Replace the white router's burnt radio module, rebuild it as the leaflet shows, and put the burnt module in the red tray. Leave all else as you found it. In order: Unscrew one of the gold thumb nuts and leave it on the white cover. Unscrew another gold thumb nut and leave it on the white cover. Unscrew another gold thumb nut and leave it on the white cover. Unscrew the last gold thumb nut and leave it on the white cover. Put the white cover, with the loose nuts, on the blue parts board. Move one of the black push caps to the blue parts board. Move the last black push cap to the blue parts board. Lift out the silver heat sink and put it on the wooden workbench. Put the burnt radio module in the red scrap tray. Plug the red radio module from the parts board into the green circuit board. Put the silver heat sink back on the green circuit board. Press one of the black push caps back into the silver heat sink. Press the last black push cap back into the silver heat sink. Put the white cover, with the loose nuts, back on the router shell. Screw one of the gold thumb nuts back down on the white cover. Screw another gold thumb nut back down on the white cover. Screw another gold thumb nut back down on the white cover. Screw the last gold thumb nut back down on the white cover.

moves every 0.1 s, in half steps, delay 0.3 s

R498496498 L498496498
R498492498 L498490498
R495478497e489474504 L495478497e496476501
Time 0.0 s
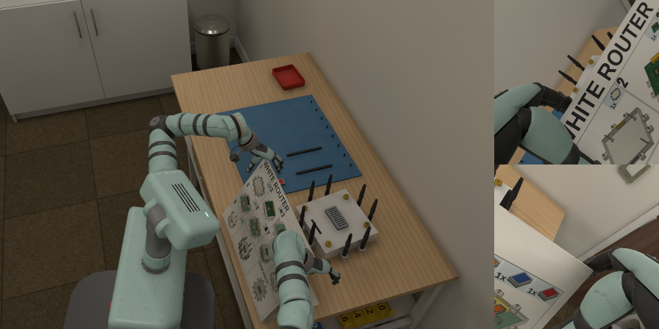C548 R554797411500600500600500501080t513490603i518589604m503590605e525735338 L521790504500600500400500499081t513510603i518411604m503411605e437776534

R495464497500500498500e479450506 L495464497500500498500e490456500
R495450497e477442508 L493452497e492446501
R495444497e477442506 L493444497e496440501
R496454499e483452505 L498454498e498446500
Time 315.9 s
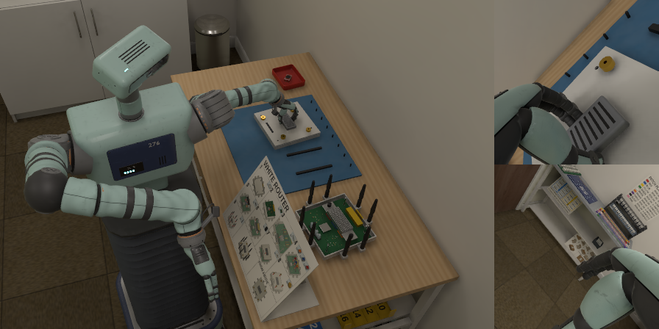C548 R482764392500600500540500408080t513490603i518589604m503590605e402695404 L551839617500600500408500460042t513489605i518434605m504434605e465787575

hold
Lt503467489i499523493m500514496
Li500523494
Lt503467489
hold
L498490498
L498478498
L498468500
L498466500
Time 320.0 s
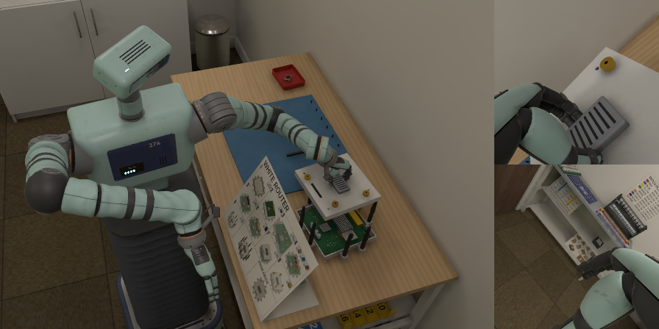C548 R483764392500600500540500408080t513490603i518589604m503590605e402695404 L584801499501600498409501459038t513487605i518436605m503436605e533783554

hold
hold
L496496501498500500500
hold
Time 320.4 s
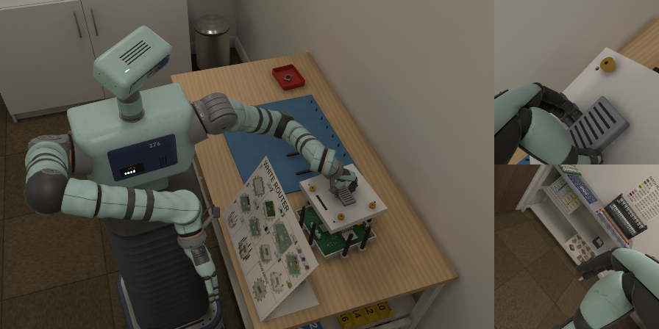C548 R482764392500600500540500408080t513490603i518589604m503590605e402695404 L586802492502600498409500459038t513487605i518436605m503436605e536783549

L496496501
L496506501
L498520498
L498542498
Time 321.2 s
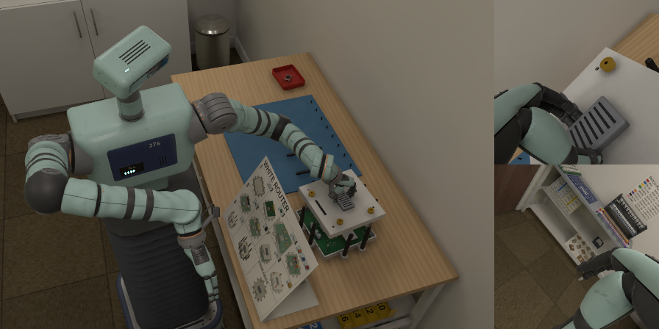C548 R483764392500600500540500408080t513490603i518589604m503590605e402695404 L586814492501600497409500459038t513487605i518436605m503436605e533787549

L496530501
L496510503
L496498503
hold
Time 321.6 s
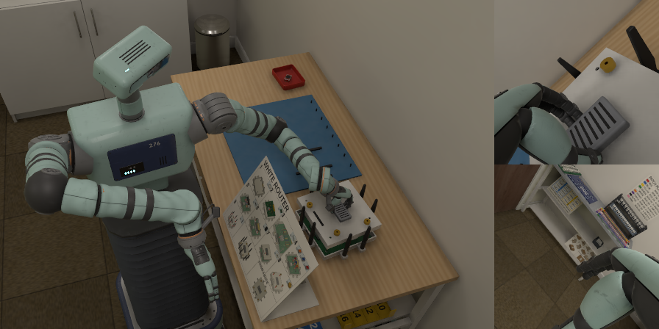C548 R483764392500600500540500408080t513490603i518589604m503590605e402695404 L586824491501600497409500459038t513487605i518436605m503436605e530789550

hold
hold
hold
L496494501
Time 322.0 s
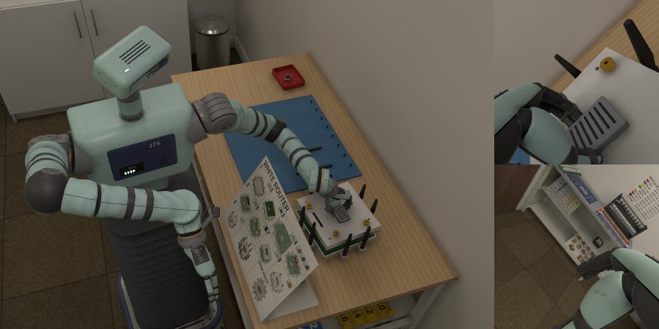C548 R483764392500600500540500408080t513490603i518589604m503590605e402695404 L586825492501600497409500459038t513487605i518436605m503436605e530789550

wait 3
L496506503498500500500
L496518503
L498526502
L498526502
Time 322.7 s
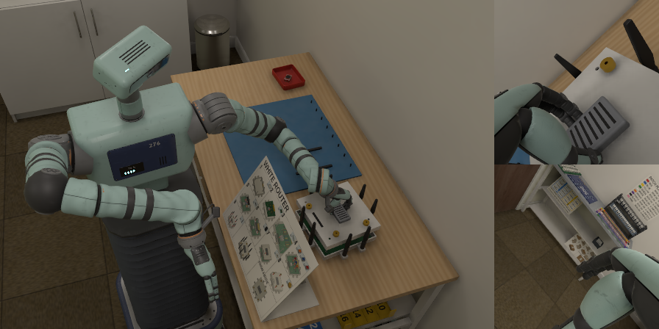C548 R483764392500600500540500408080t513490603i518589604m503590605e402695404 L586826492501600497409500459038t513487605i518436605m503436605e530789550

L496520501
L496512501
L496504501
hold
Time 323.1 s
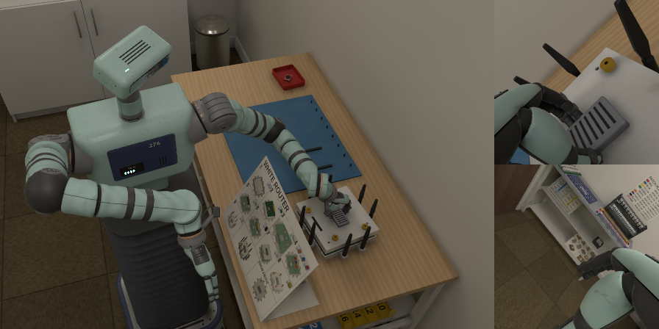C548 R483764392500600500540500408080t513490603i518589604m503590605e402695404 L586832492501600496409499459038t513487605i518436605m503436605e529790550

hold
hold
L498498502
L498502502
L498502500
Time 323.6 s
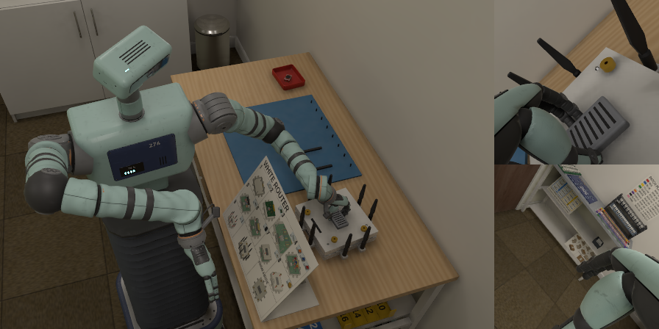C548 R483764392500600500540500408080t513490603i518589604m503590605e402695404 L586833492501600496409499459038t513487605i518436605m503436605e528791550

L498500500
L498498500
hold
hold
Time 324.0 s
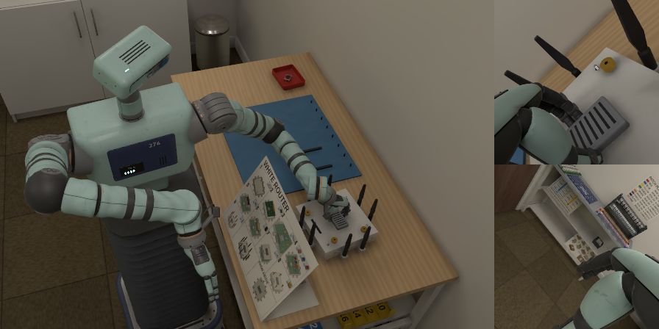C548 R483764392500600500540500408080t513490603i518589604m503590605e402695404 L586835492501600496409499459038t513487605i518436605m503436605e528791550

L496498501t501482497i499512498m501507499
Lt499500500i500501500m500501500
Lt500501500i500499500m500499500
Lt500501500i500498500m500498500
Lt500501500i500498500m500498500
Lt500502500i500498500m500497500
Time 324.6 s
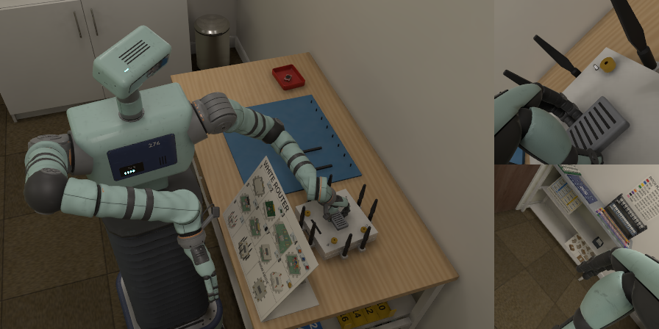C548 R482764392500600500540500408080t513490603i518589604m503590605e402695404 L586835492501600496409499459042t512489605i518434605m503434605e528791550

Lt500508499i500492500m500492500
Lt500506500i500494500m500494500
Lt500503500i500497500m500497500
Lt500499500
hold
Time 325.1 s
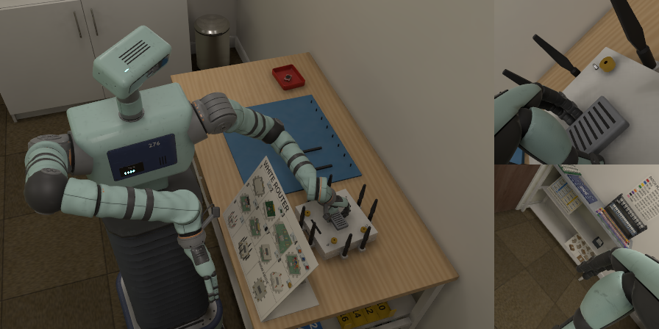C548 R482764392500600500540500408080t513490603i518589604m503590605e402695404 L586835492501600496409499459054t512495604i518428606m503428605e528791550

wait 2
L498484500
L498470500
L498466500
L498470502e509492504
L498480502
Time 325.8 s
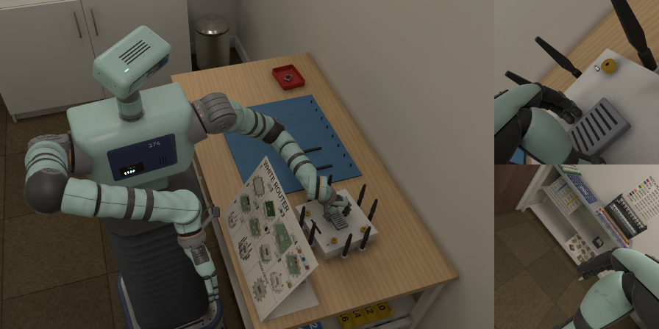C548 R482764392500600500540500408080t513490603i518589604m503590605e402695404 L586833492501600496409499459053t512494604i518428606m503428605e528791550

hold
hold
hold
L496480501t500497500i500502500m500503500
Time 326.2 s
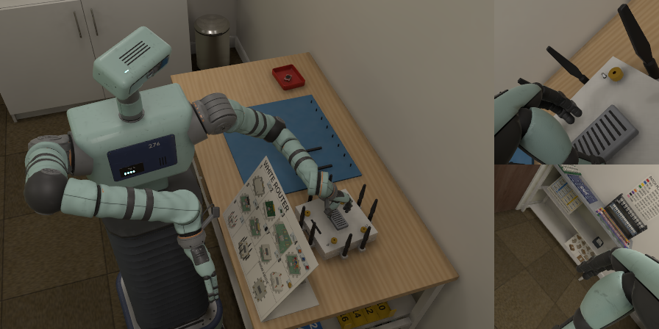C548 R482764392500600500540500408080t513490603i518589604m503590605e402695404 L586829492501600496409499459053t512494604i518428606m503428605e530790551

L496460501t500495500i500508500m500508500
L498432500t500495500i500509500m500505500
L500406500t500495500i500505500m500505500
L505394495502504500500t500496500i500503500m500504500e532476484
L512394490504510501500t500496500i500502500m500504500
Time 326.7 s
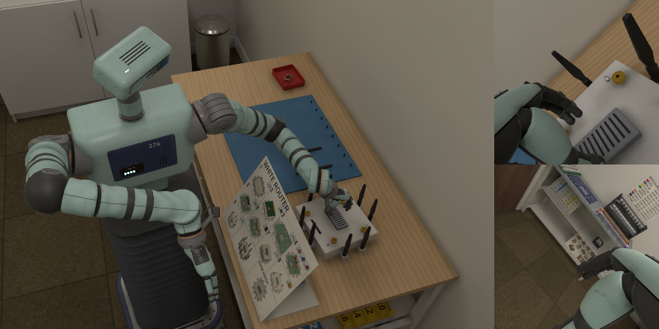C548 R482764392500600500540500408080t513490603i518589604m503590605e402695404 L586823492501600496409499459046t512491604i518433606m503432605e530789550

L531408480507518503500t500496500
L547432471509528502500i500504500
L555460465511534502500t500499500i500500499
L555490465513534502500t500499500i500499500
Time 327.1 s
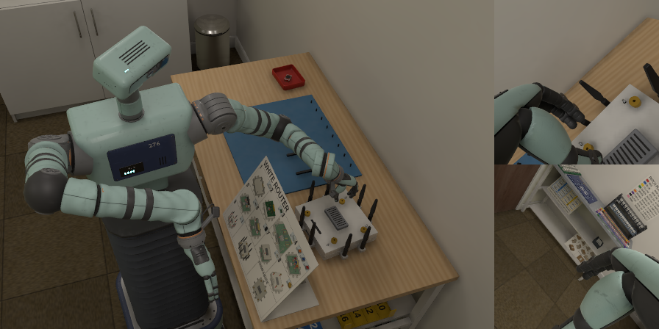C548 R482764392500600500540500408080t513490603i518589604m503590605e402695404 L588801490500600498407500464036t512486604i518437606m503437605e539782546

L553524466510532500500
L547552469510530498500
L533578480506522497500
L516594489502514498500
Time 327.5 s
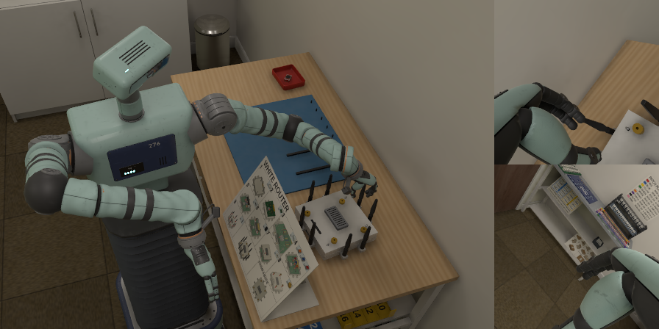C548 R483764392500600500540500408080t513490603i518589604m503590605e402695404 L601796483498600507401499487034t513484604i518438605m503438605e545778538

L504596497
L498588500
L496566501
L494544501
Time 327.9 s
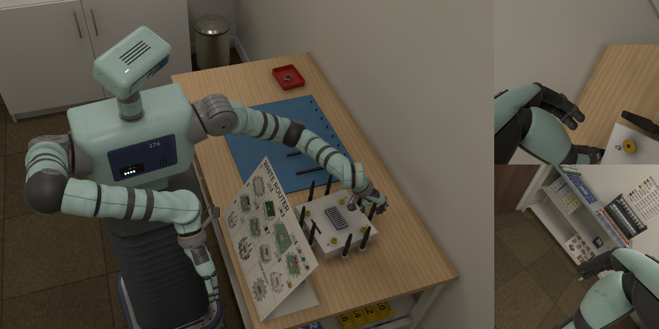C548 R483764392500600500540500408080t513490603i518589604m503590605e402695404 L607814479499599512400499502033t513484604i518438606m503438605e543782536

L494522501500500498500
hold
L498498502
hold
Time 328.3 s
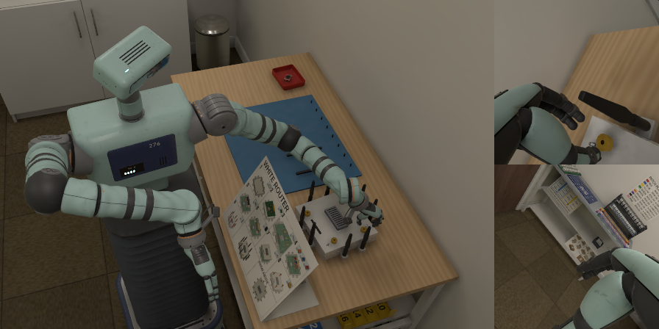C548 R482764392500600500540500408080t513490603i518589604m503590605e402695404 L607827479500599512400500502033t513484604i518438606m503438605e541786536

L498498502
L496510503
L495524505
L496530503
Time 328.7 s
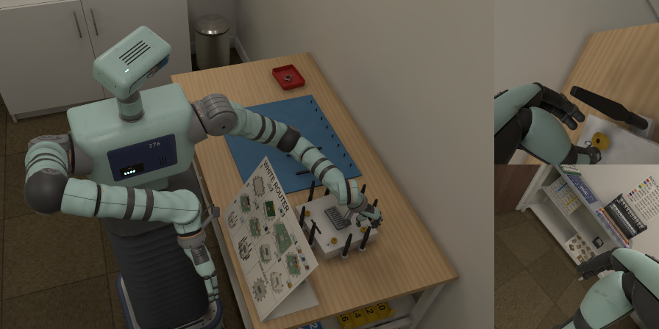C548 R482764392500600500540500408080t513490603i518589604m503590605e402695404 L607828479500599512400500502033t513484604i518438606m503438605e541786536

L496528501
L496516501
hold
hold
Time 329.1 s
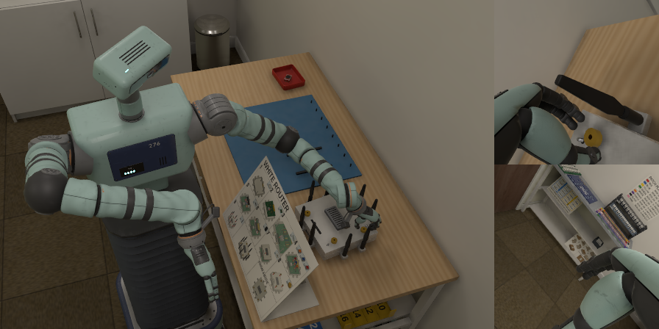C548 R482764392500600500540500408080t513490603i518589604m503590605e402695404 L607834479500599512400500502033t513484604i518438606m503438605e539788535

Lt500497500i500503500m500503500
Lt500495500i500506500m500505500
Lm500505500
Lt500496500i500506500m500505500
Lt500496500i500506500m500505500
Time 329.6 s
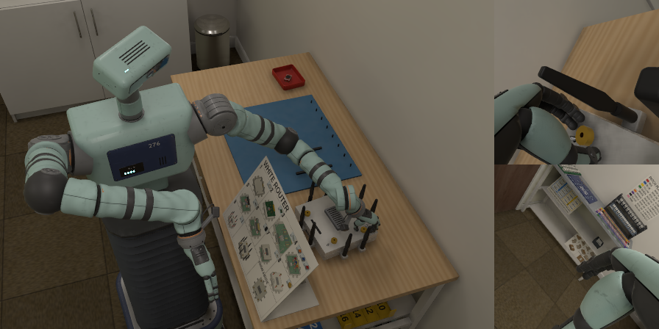C548 R482764392500600500540500408080t513490603i518589604m503590605e402695404 L607835479501599512400500502031t513482604i518438606m503439605e539788535

Lt500496500i500506500m500505500
Lt500496500i500507500m500506500
Lt500496500i500507500m500506500
Lt500501500m500501500
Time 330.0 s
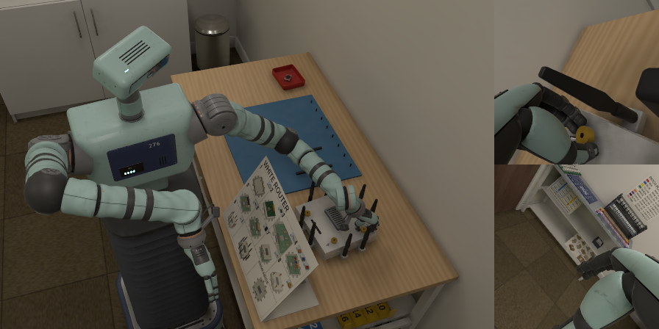C548 R482764392500600500540500408080t513490603i518589604m503590605e402695404 L607835479501599511400500502020t513477604i517445606m503446606e539788535

Lt500495499i500504498m500501499
Lt501490497i500505497m500502498
Lt501486496i500506497m500503498
Lt501489497
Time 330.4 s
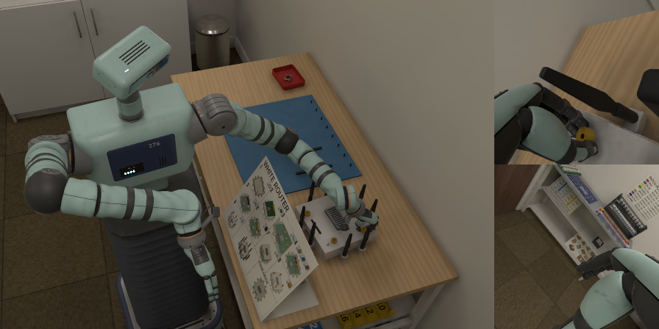C548 R482764392500600500540500408080t513490603i518589604m503590605e402695404 L607835479501599511400500502016t513477605i518449607m503449606e539788535

Lt501493498i500505499
hold
Lt501492498
Lt500491498i499506498
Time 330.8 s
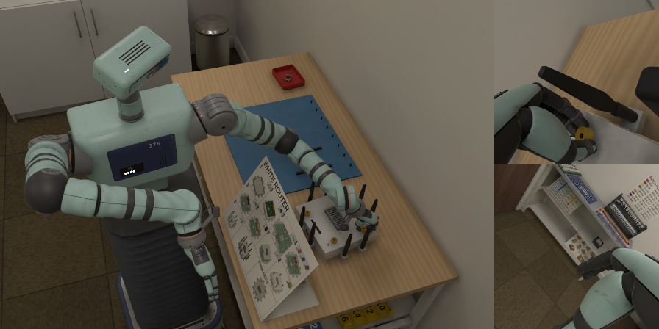C548 R482764392500600500540500408080t513490603i518589604m503590605e402695404 L607835479500599512400500502014t513475604i518449605m503449605e539788535

L498496500t501489497i499507498
L498488502
L501480504t500492498i500505498
L507480513
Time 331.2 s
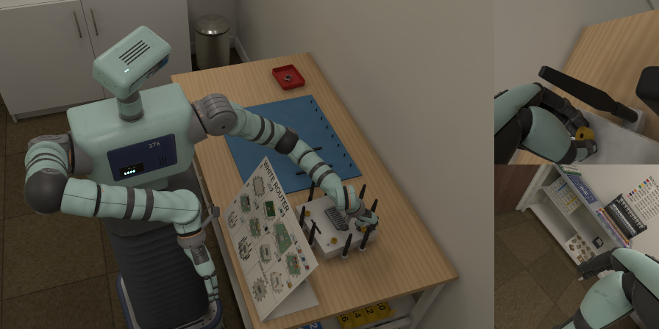C548 R482764392500600500540500408080t513490603i518589604m503590605e402695404 L607835479500599511400500502014t513475604i518449606m503449605e539788535

L515484524
L515490524
L510492519502500500500e508486509
L504494511
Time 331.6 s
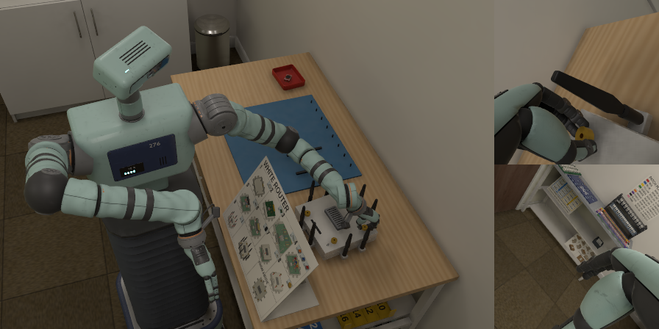C548 R482764392500600500540500408080t513490603i518589604m503590605e402695404 L609833481500599512400500502014t513475604i518449605m503449605e540786537

L501496504
hold
hold
L496500499
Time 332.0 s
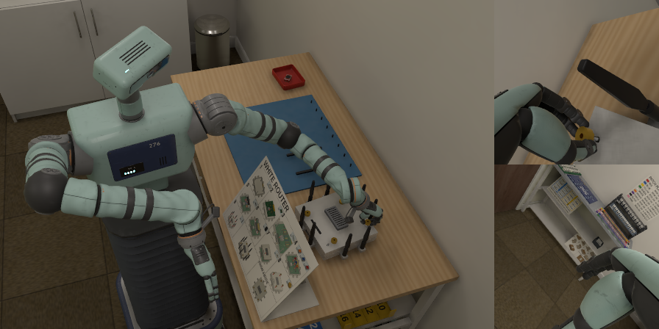C548 R483764392500600500540500408080t513490603i518589604m503590605e402695404 L611832484500599512400500502014t513475604i518449605m503449605e541784539

L496506499498500500500
L496508499
L496506501
L498504500
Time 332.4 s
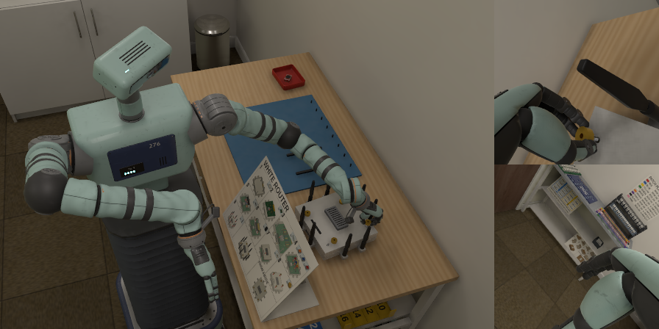C548 R482764392500600500540500408080t513490603i518589604m503590605e402695404 L611833484500599512400500502014t513475604i518449605m503449605e541785538

L498502500
hold
L496498501
hold
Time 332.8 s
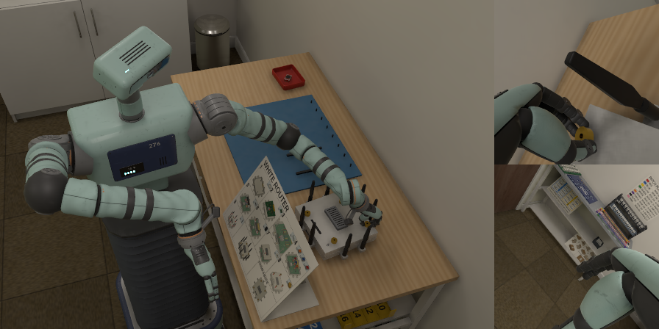C548 R483764392500600500540500408080t513490603i518589604m503590605e402695404 L611835484500599512400500502014t512475604i518450605m503448605e541785538

Lt502492498
L496496501500504500500t502490497i499506498
L496496501500516500500t502489497m501504499
L496498501500530500500i499507498
L496496501500536500500t501493498i500505499
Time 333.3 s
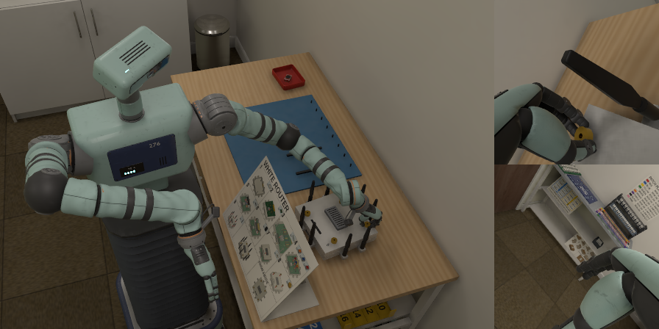C548 R482764392500600500540500408080t513490603i518589604m503590605e402695404 L611835484500599512400500503013t513475604i518449605m503448605e541785538

L496496503500536500500t501492498
L496496501498536500500t501493498
L496496501498536500500
L496496503500536500500t500493498
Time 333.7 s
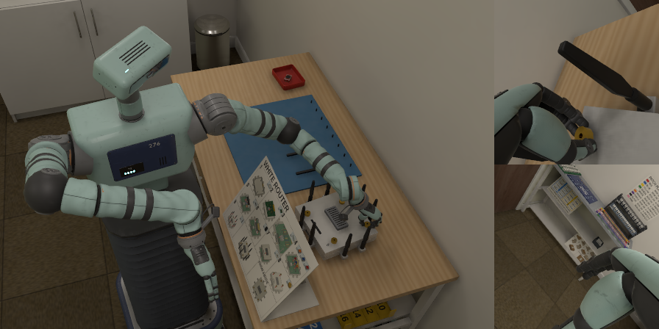C548 R482764392500600500540500408080t513490603i518589604m503590605e402695404 L611835484503599512404500527013t513475604i518449606m504448606e541781543

L496496503500534500500
L496496501498520500500
Lt500492498
Lt500493498
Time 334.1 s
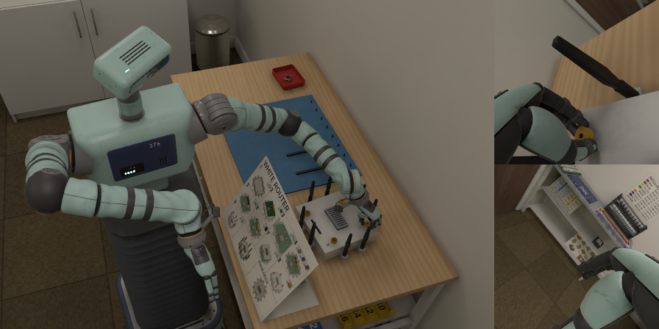C548 R482764392500600500540500408080t513490603i518589604m503590605e402695404 L610835484506599511415499552013t514475604i518449606m504449606e542777548

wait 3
Lt500496499i500502499m500502499
Lt500499500i500499500m500501500
Lt500501500m500499500
Lt500502500i500498500m500498500
Lt500502500i500498500m500497500
Lt500503500i500497500m500497500
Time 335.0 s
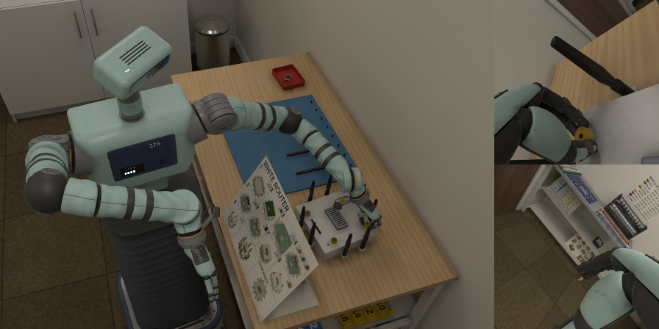C548 R482764392500600500540500408080t513490603i518589604m503590605e402695404 L610835484506599510416500554017t513477604i518447606m504447606e542776548

Lt500506500i500492500m500493500
Lt500504500
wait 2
L501496496500502498500
L507498484
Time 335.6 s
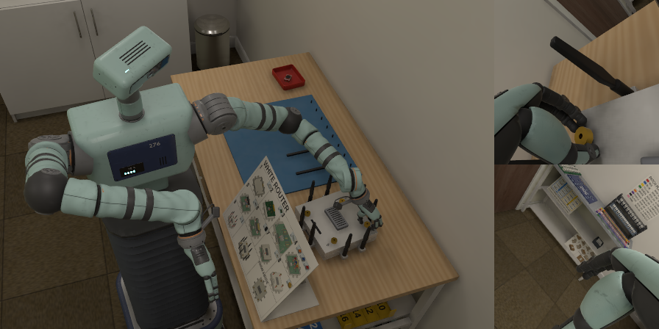C548 R482764392500600500540500408080t513490603i518589604m503590605e402695404 L610835484506599510416500554029t513481604i518440606m504440606e542776548

L512498490
L516496509
L516494521t499497500
L514496522
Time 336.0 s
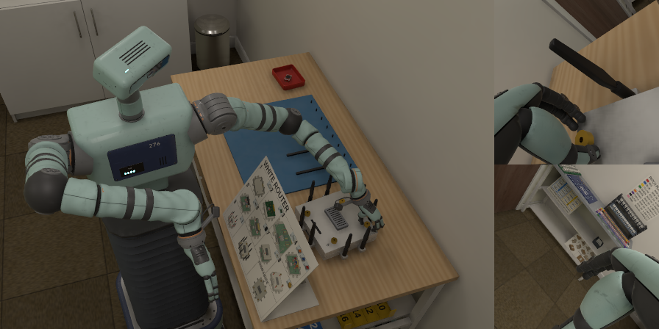C548 R482764392500600500540500408080t513490603i518589604m503590605e402695404 L612835482506599510417500555032t513484605i518439606m504439606e543777546

L504496520t497494500
L481496520t499495500
L468494514t500499500
L468494504
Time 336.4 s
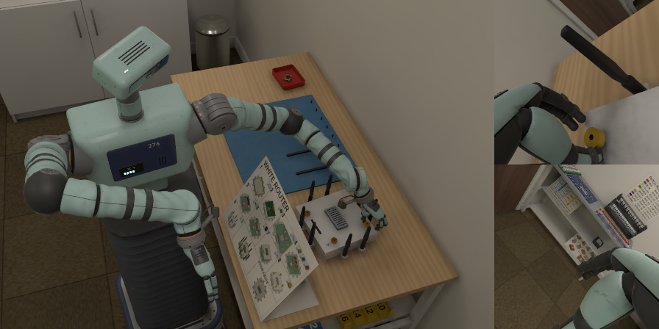C548 R482764392500600500540500408080t513490603i518589604m503590605e402695404 L615835486506599509416500555032t513483605i518439606m504439606e543775547

L472496491
L475498476
L472498473i500504499
L467496478i499505499m500502499
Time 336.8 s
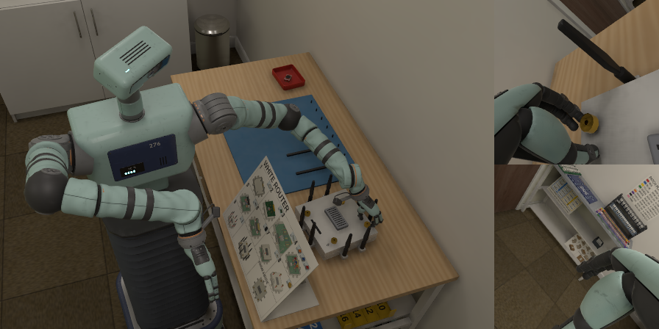C548 R482764392500600500540500408080t513490603i518589604m503590605e402695404 L610835487507599510417501555030t512481605i518437606m504439606e540775551

L481496485i500502500
L509496494i499500500m500506498
L530496496i500499500m500505498
L538496497m500502500
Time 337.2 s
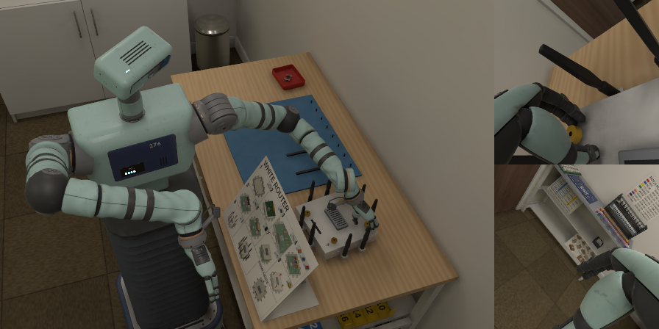C548 R483764392500600500540500408080t513490603i518589604m503590605e402695404 L605835482507599510416500555031t512481605i518440605m503436606e540777550

L533496504m500500501
L526496518m500499501
L519496525m500499500
L514496522t496495499
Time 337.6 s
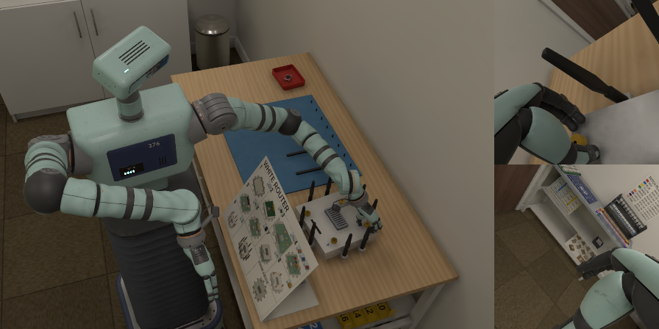C548 R482764392500600500540500408080t513490603i518589604m503590605e402695404 L611835481506599509417500555029t513482605i518440605m504441605e543777546

L501496518t497494499
L481496520t499495499
L468496514t500499500
L468496504
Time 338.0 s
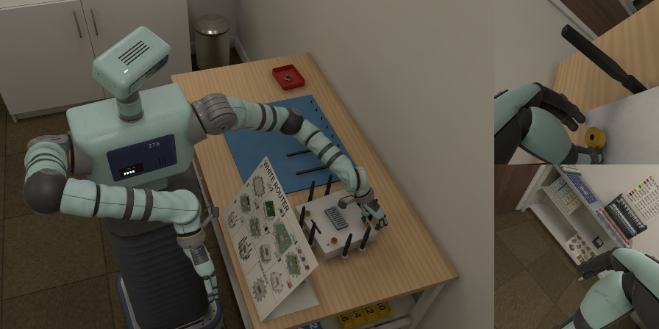C548 R482764392500600500540500408080t513490603i518589604m503590605e402695404 L615835486506599509417500555031t512483605i518440605m503440605e543775547

L470496491t501501500
L473496477
L472498473i500504500
L467496478i500505500
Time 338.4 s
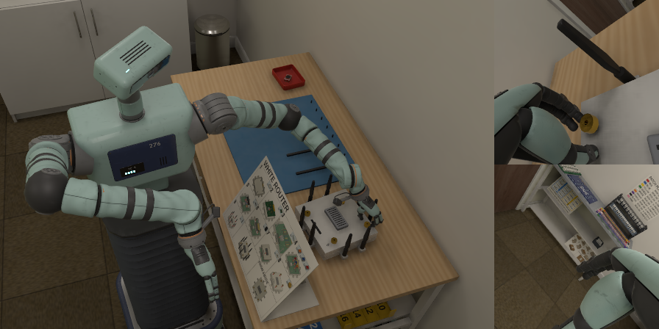C548 R482764392500600500540500408080t513490603i518589604m503590605e402695404 L610835487507599510417501555030t512481604i517437605m503440605e540775551

L481496485i500501500m501505499
L509496494m500506499
L530496496m500505499
L538496497m500502500
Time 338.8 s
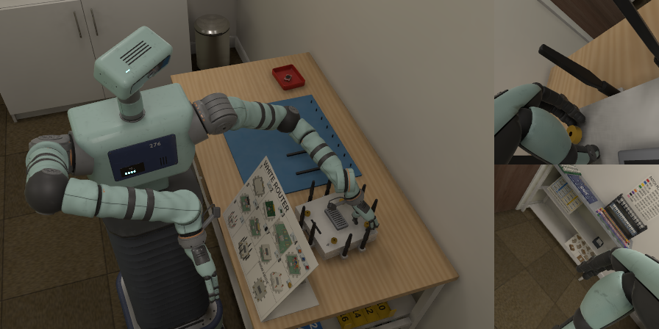C548 R483764392500600500540500408080t513490603i518589604m503590605e402695404 L605835482507599510417500555030t513481604i517440605m504437606e540777550

L533496504m500499500
L526496518
L519496525
L514496522t496495500
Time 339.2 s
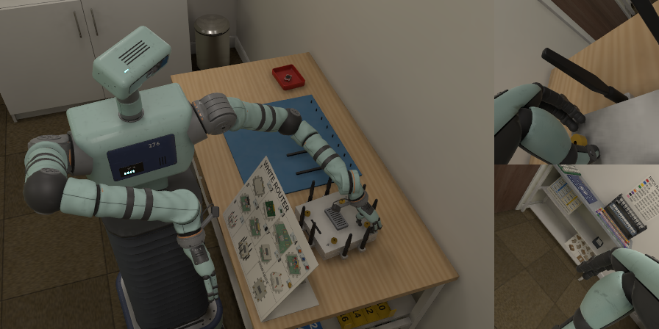C548 R482764392500600500540500408080t513490603i518589604m503590605e402695404 L611835481506599509417500555029t513482604i518440605m504441605e543776546

L501496518t497494500
L481496520t498495500
L468496514t500499500
L466496504
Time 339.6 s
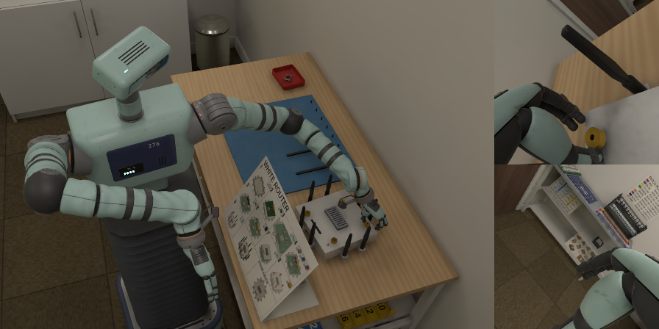C548 R482764392500600500540500408080t513490603i518589604m503590605e402695404 L615835486506599509417500555031t513483605i518440605m504439605e543775547

L472496491
L475496476
L472498473
L467496478i500504500
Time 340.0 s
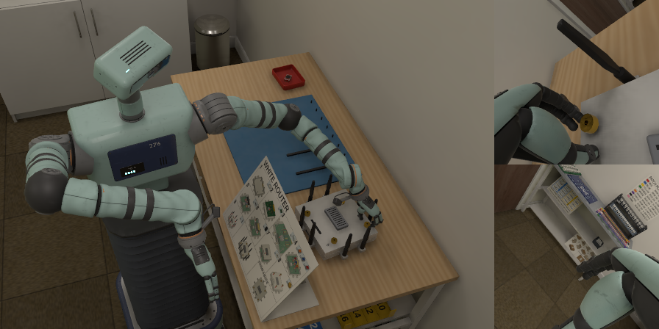C548 R482764392500600500540500408080t513490603i518589604m503590605e402695404 L610835487507599510417501555030t512481605i517437606m504439605e540775551

L479496486m501505499
L509496494m500506499
L530496496i500499500m500505499
L538496497i500499500
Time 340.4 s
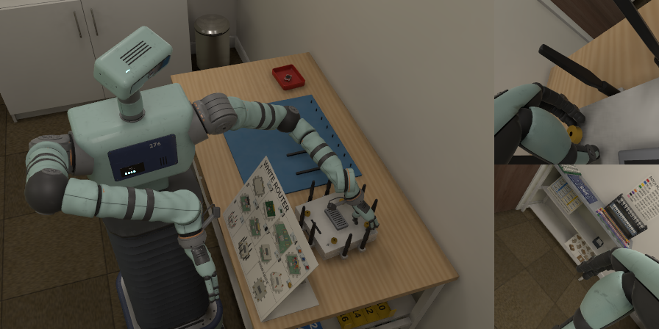C548 R483764392500600500540500408080t513490603i518589604m503590605e402695404 L605835482507599510416500555031t512481605i517440606m503435606e540777550

L533496504m500499500
L526496518
L519496525
L514494522
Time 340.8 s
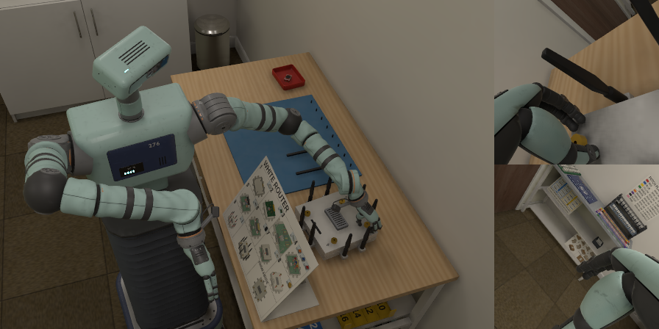C548 R482764392500600500540500408080t513490603i518589604m503590605e402695404 L611835481506599509417500555029t513482605i517439606m504441605e543776546

L501496518t498494499
L481498518
L468496514t500499500
L468494504
